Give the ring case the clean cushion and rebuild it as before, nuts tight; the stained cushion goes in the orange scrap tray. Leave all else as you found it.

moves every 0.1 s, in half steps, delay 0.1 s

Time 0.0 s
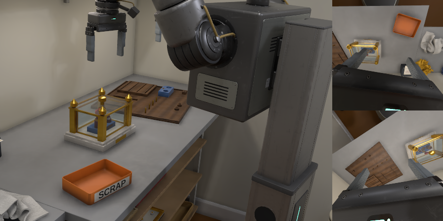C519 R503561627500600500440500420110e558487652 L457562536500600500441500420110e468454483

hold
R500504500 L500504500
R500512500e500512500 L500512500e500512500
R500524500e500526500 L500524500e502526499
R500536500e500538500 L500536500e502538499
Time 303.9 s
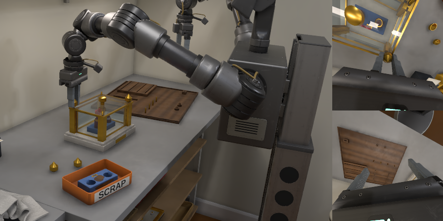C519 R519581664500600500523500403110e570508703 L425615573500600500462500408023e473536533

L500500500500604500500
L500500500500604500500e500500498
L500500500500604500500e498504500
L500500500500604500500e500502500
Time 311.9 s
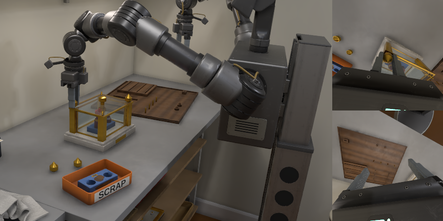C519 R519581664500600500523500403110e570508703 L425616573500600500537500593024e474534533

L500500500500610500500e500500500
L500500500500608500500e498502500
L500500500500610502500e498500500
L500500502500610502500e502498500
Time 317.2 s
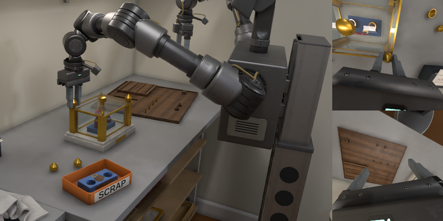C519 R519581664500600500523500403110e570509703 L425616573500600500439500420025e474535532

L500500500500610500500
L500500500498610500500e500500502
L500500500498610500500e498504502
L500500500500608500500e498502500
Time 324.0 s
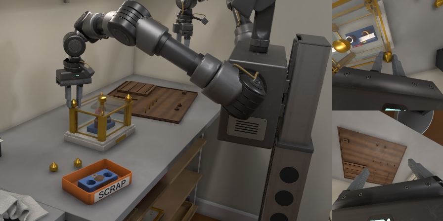C519 R519581664500600500523500403110e570508703 L425616573500600500408500460025e474535532

L500500500500610500500e500498502
L500500500498610500500e501502504
L500500500498610500500e500504500
L500500500500610500500e500502498
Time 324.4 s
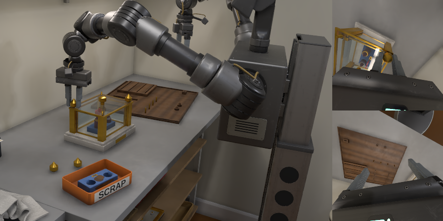C519 R519581664500600500523500403110e570508703 L425616573500600500409500540025e474534533

L500500500500608500500e500500498
L500500500500610500500e500502498
L500500500500610500500e500502498
L500500500500608500500e500502498
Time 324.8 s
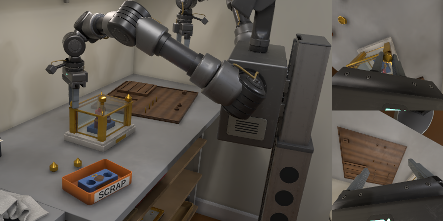C519 R519581664500600500523500403110e570508703 L425616573500600500458500591025e474535533

L500500500500610500500
L500500500500610500500e502496500
L500500500500608502500e497502496
L500500500500608500500e500502498
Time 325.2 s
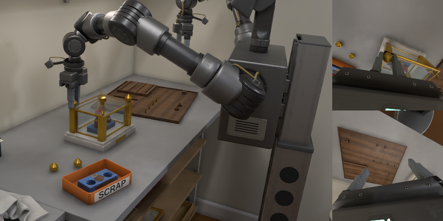C519 R519581664500600500523500403110e570508703 L425616573500600500547500589025e474534533

L500500500500610500500e500500500
L500500500500610500500e500500500
L500500500500608500500e500502498
L500500500500610500500e500500500
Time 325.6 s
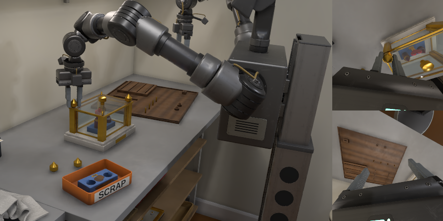C519 R519581664500600500523500403110e570508703 L425616573500600500596500527025e474534533

L500500500500612500500e500500500
L500500500500608500500e500500500
L500500500500602500500
L500500500500566500500
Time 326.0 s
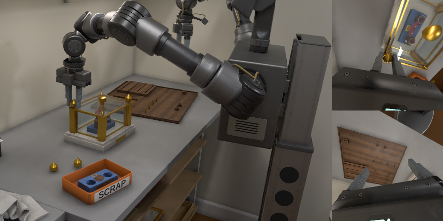C519 R519581664500600500523500403110e570508703 L425616573500600500590500457025e474534533

hold
hold
hold
L500500500500494502510
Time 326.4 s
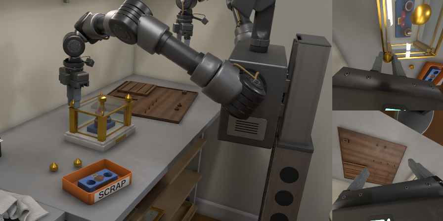C519 R519581664500600500523500403110e570508703 L425616573500600500574500433025e475533533

L500500500500480502508
L500500500500444500500
L500500500500410500500
L500500500500394500500
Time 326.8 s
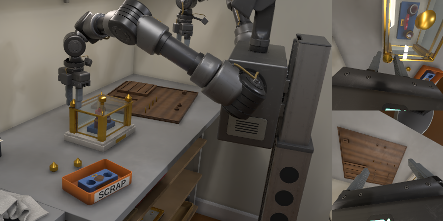C519 R519581664500600500523500403110e570508703 L425616573500600500586500449034e474534533

L500500500502392500500
L500500500502390500500e494512497
L500500500500390500500e500502502
L500498500500390500500e501498506
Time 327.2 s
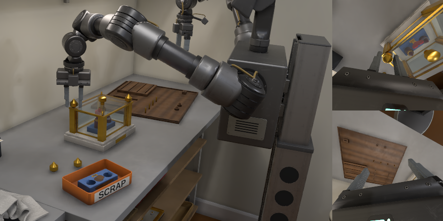C519 R519581664500600500523500403110e570508703 L425616573500600500596500527033e472538532

L502498500500392500500e502496502
L502500500500390500500e502498500
L500500500500390500500e500500500
L500500500500390500500e498502500
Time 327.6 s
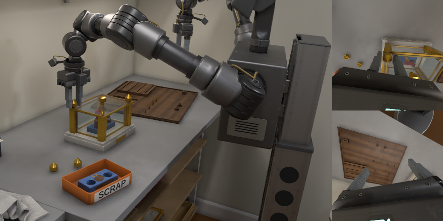C519 R519581664500600500523500403110e570509703 L425616573500600500547500588033e473537532

L500500500500390500500e500500500
L500500500502390500500e500500500
L500498500502390500500e500500500
L500498500500390500500e500502500
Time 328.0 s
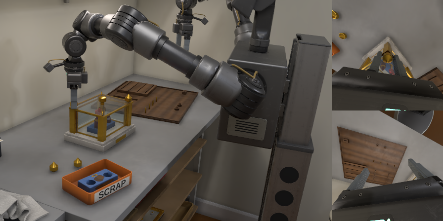C519 R519581664500600500523500403110e570508703 L425616573500600500467500594033e472538532

L500500500500390500500e500498502
L500502500500390500500e500500500
L500500500500390500500e500502500
L500500500500390500500e500500500
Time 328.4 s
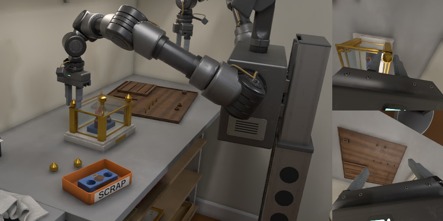C519 R519581664500600500523500403110e570508703 L425616573500600500408500540033e472538532

L502500500500392500500e500500500
L502500500502392500500e500496500
L500500500502390500500e500498502
L500498500500390500500e502500498
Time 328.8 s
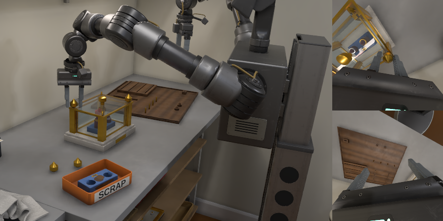C519 R519581664500600500523500403110e570508703 L425616573500600500412500452033e472537532

L500500498500388500500e498502500
L500500500500392500500e498506500
L500500500502398500500e498504498
L500500500502436500500
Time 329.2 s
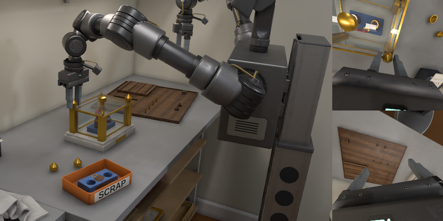C519 R519581664500600500523500403110e570508703 L425616574500600500475500403033e472538532

L500498498500476500500
hold
hold
L502500500500508500483
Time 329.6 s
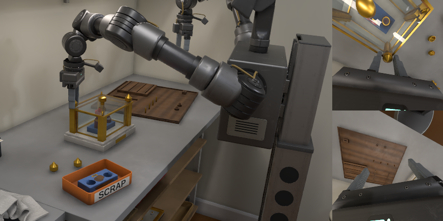C519 R519581664500600500523500403110e570508703 L425616573500600500495500400033e472538532

L502500500500520500500
L500500500500552500500
L500500500500584500500
L500500500500598500500
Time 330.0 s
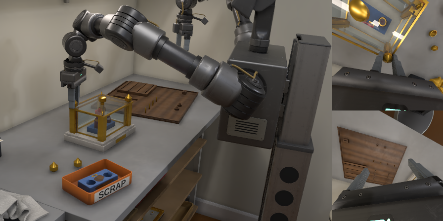C519 R519581664500600500523500403110e570508703 L425616573500600500468500405023e473537532

L500500500500600500500
L500500500500602500500
L500500500500602500490e503494504
L500500500498600500500e498506500
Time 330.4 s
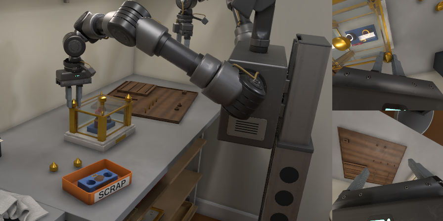C519 R519581664500600500523500403110e570508703 L425616573500600500411500454023e474534532

L500500500498600500500
L500500500500600500500e502498502
L500500500500602500500e498504500
L500500500500602502500e496504499
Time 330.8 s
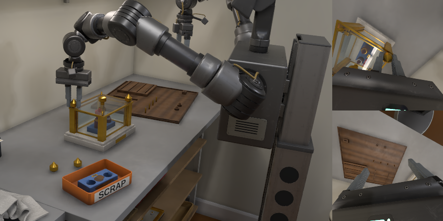C519 R519581664500600500523500403110e570509703 L425616573500600500404500527023e474534533

L500500500500600502500e498500500
L500500500500600502500e498500500
L500500500500602502500e498500500
L500500500500602502500e498500500
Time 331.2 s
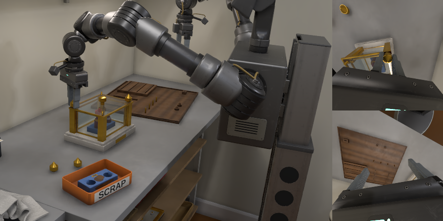C519 R519581664500600500523500403110e570508703 L425616573500600500440500580023e474535533

L500500500500602502500e500498500
L500500500500602502500e500498500
L500500500500602502500e500500498
L500500500500600502500e500498498
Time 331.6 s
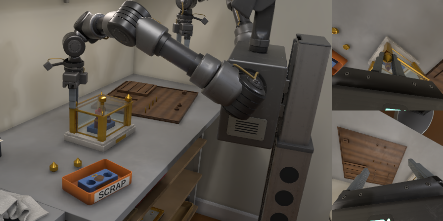C519 R519581664500600500523500403110e570508703 L425616573500600500512500599023e474534533

L500500500500598502500e498502498
L500500500500584502500
L500500500500564500500e500500498
L500500500500470500500e498502500
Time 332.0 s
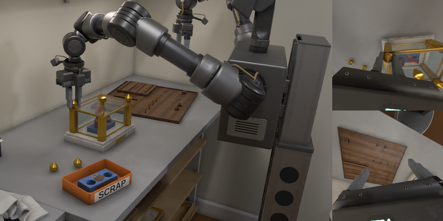C519 R519581664500600500523500403110e570509703 L425616573500600500573500569023e474534533

hold
hold
L500500500500500500500
hold
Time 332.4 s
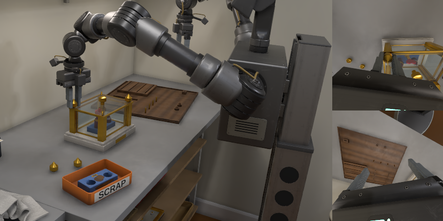C519 R519581664500600500523500403110e570508703 L425616573500600500563500577023e474535533

L500500500500504500500
L500500500500512500500
L500500500500518500500
L500500500500518500500
L500500500500518500500e498504500
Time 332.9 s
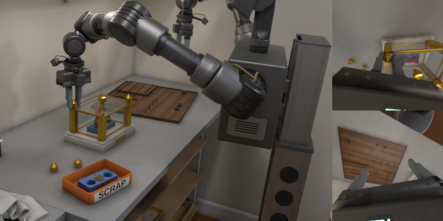C519 R519581664500600500523500403110e570508703 L425616573500600500570500572023e474534533

L500500500500520500500
L500500500500516500500
hold
hold
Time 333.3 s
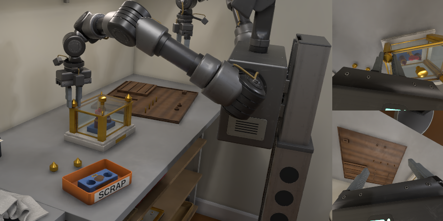C519 R519581664500600500523500403110e570508703 L425616573500600500577500564023e474534533

L500500500500512500500
L500500500500520500500
L500500500500524500500
L500500500500524500500e498504498
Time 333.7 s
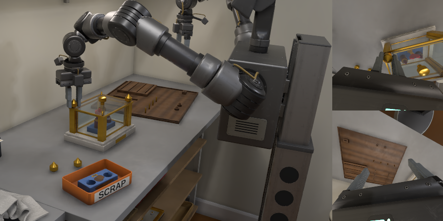C519 R519581664500600500523500403110e570508703 L425616573500600500583500556023e474534533

L500500500500516500500
hold
hold
L500500500500510500500
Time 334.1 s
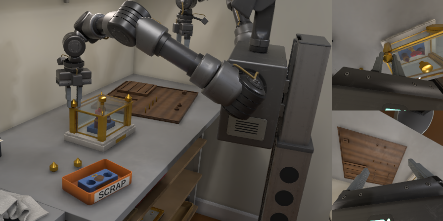C519 R519581664500600500523500403110e570508703 L425616573500600500587500549023e474535533

L500500500500516500500
L500500500500518500500
L500500500500518500500
L500500500500514500500e498504498
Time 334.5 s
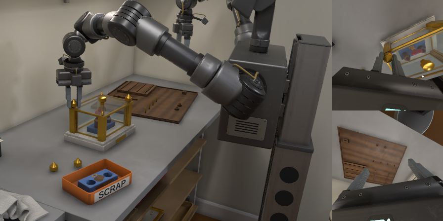C519 R519581664500600500523500403110e570508703 L425616573500600500591500542023e474534533

hold
hold
hold
L500500500500502500523
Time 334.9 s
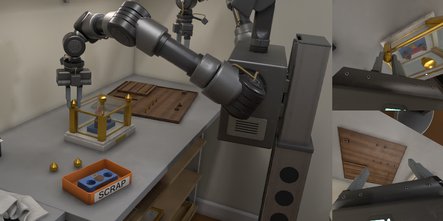C519 R519581664500600500523500403110e570508703 L425616573500600500593500537023e474535533

hold
hold
hold
hold
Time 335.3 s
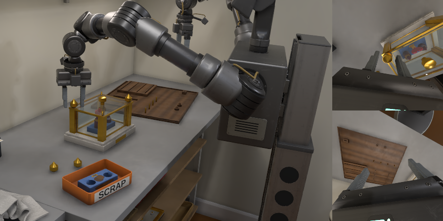C519 R519581664500600500523500403110e570508703 L425616573500600500593500537046e474535533

hold
L500486498
L500462500
L503450496500492500500
L506456485500480500500
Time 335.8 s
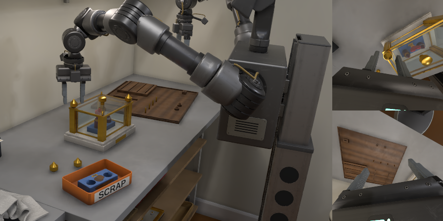C519 R519581664500600500523500403110e570508703 L425611573500600500593500537046e475533533

L510472472500466500500
L511488462500454500500
L512498456500446500500
L514500454500442500500e497494444
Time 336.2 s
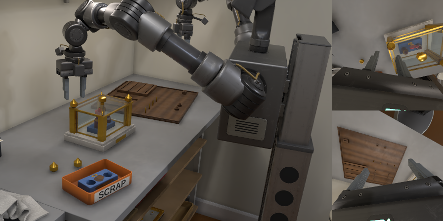C519 R519581664500600500523500403110e570508703 L427606567500600500579500562046e476529527

L518500449500436500500e502490441
L519500443500426500500e506490435
L520502439500420500500e505492433
L520508437500420498500e505498431
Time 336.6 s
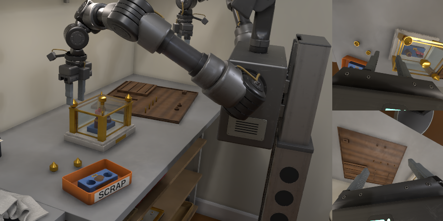C519 R519581664500600500523500403110e570509703 L431606554500600500531500595046e476527510

L520520439500422498500e505504433
L519538443500424500500e501516433
L519552445500426500500e495530434
L517560447500430500500
